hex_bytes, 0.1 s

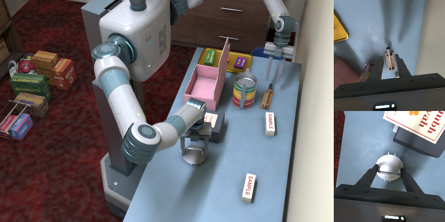R 66 1302 1014, 0 100 -1, 100 0 -6, 78. L 454 1253 1404, -13 93 -34, 93 0 -36, 40. Base. Camera 1325, -3 72 69, 100 4 0

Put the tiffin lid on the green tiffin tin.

7F980078D800800800777800800800800800800B0D800800800
